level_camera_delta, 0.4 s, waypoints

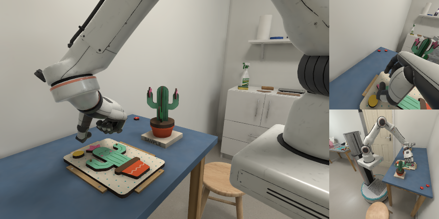R -231 255 556, -35 89 28, 44 -11 89, 20, tips 24 37 155, 24 96 157, 9 62 105, -14 57 94, -30 56 85. Base. Camera 319, 0 28 96, 100 -2 0

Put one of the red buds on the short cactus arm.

R461506589515485496499t500500500i500500500m500500499r500500500l500500500 B500500500
